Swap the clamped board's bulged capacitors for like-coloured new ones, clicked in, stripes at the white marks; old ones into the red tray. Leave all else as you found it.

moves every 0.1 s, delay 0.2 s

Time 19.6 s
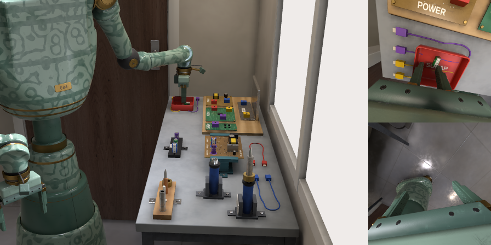C522 R386678504499600501429500429110e321594509 L500664721500600500495500400031e443603677

L500477500
L500482500e491497510
L500493500e482490525
L500499501500500500500e480484532
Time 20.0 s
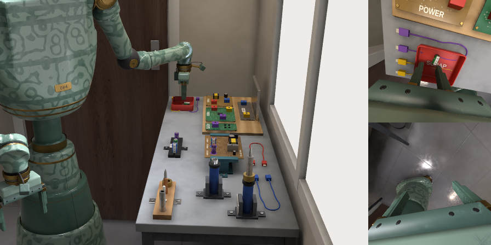C522 R386678504499600501429500429110e320594509 L500658721500600500495500400031e441603678

L499500500e482480533
L499500500e485477533
Le489474533
Le493471532
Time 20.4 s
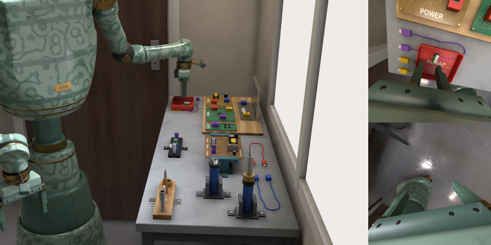C522 R386678504499600501429500429110e321594509 L500657721500600501494501400031e434595692

Le496469530
L498491492e494475523
L498480479e490484514
L498480463
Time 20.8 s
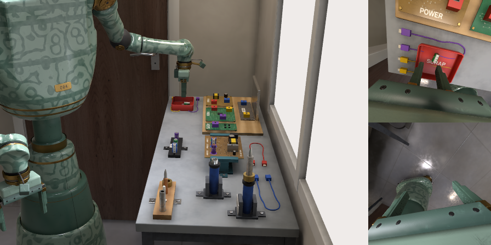C522 R386678504499600501429500429110e321594509 L500657721500600501494501400031e431583704

L497491451
L496499445
L497500444
L497500444
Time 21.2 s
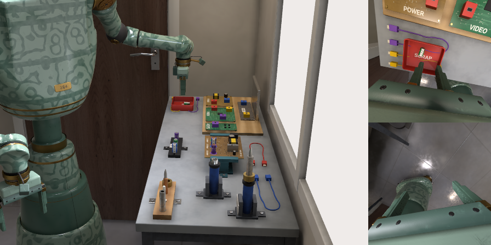C522 R386678504499600501429500429110e321594509 L499651704500600501494501400031e427583705

L497500443
L497499443
L497499444
L497500443
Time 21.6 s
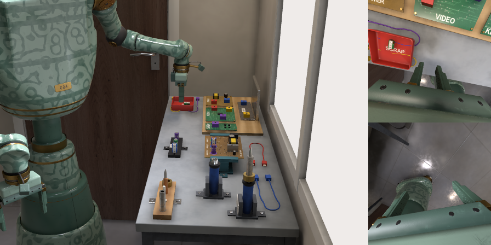C522 R386678504499600501429500429110e321594509 L497651678501600501494501400031e430585702

L497500444
L497499444
L497499444
L497499444
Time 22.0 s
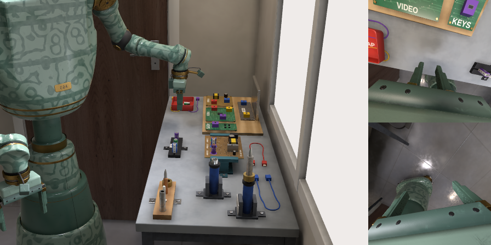C522 R386678504499600501429500429110e321594509 L496651657501600501495501400031e438590697

L497500444499500501500
L497500444e522518466
L497499444e518519461
L497499445e516518459
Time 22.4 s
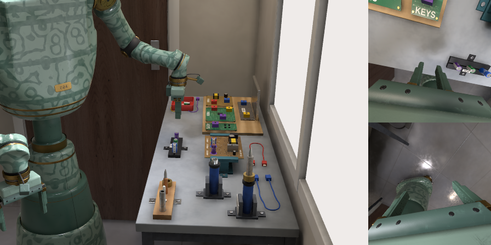C522 R386678504499600500429500429110e321594509 L495651633500600501495501400031e448597685

L497500446e514516458
L497505456
L498509472
L498509487
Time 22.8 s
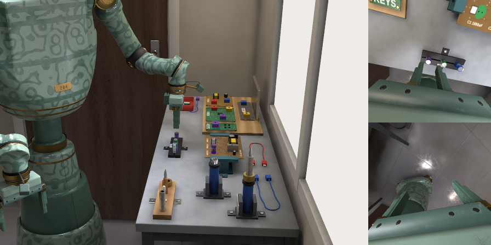C522 R386678504499600501429500429110e320594509 L493651609500600501495501400031e454603668

L499505496
hold
hold
hold
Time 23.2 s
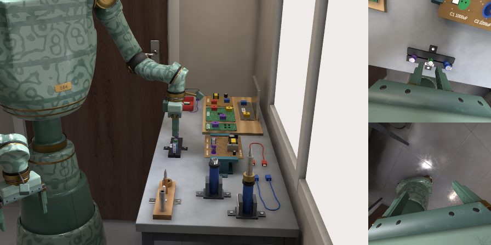C522 R386678504499600501429500429110e320594509 L493655604500600500495500400031e454605665

L500509499
L499518497
L499522498
L500519499
